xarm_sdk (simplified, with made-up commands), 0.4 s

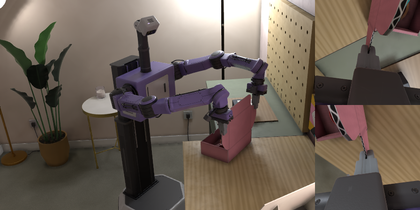R 650 -143 200, 0 17 -98, 100 -1 0, 2. L 650 177 199, 0 -17 -98, -100 -1 0, 2. Base. Camera 1441 -1451 1063, -61 67 -42, 76 64 -8
right.set_servo_cartesian([650.5, -143.4, 199.5, 179.9, -10.0, 89.2])
right.set_gripper_position(16)
left.set_servo_cartesian([649.9, 176.7, 199.3, -179.9, -9.9, -89.2])
left.set_gripper_position(16)
base.move(0.0, 0.0, 0.0)

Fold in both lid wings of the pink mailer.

right.set_servo_cartesian([634.8, -141.7, 199.3, 178.6, -10.4, 74.3])
right.set_gripper_position(1)
left.set_servo_cartesian([633.9, 174.1, 198.1, -178.5, -10.7, -73.8])
left.set_gripper_position(2)
